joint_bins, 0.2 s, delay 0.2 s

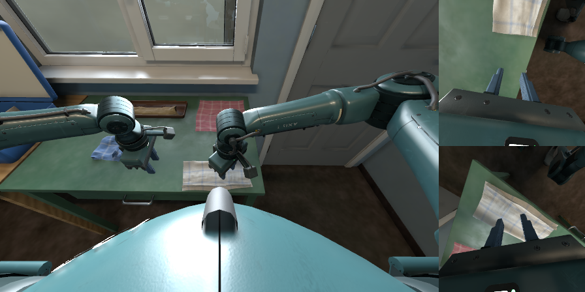R joints 88 20 -104 112 -102 78 47, 371 -25 831, 8 0 -100, -73 68 -6, 36. L joints 84 57 -95 126 76 -82 -22, 380 209 857, 10 0 -99, -99 3 -10, 36. Torso joints 345. Base. Head 0 50. Camera 107 0 1268, 65 0 -76, 0 -100 0

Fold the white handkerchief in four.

123 115 131 111 131 129 149 84 130 130 131 113 136 125 110 84 128 128 128 128 128 128
